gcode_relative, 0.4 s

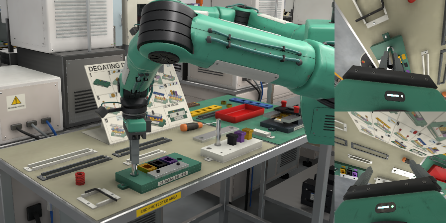R 644 -247 245, -1 0 -100, 0 -100 0, 110. L 575 169 77, 0 0 -100, 49 -87 0, 15. Base. Camera 182 1216 522, 27 -93 -27, -96 -28 1

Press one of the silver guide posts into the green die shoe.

T1 G91 G1 X0.9 Y0.1 Z-0.6
T2 G91 G1 X0.8 Y0.7 Z9.3 A0.1 B-0.3 C0.1 S25.3
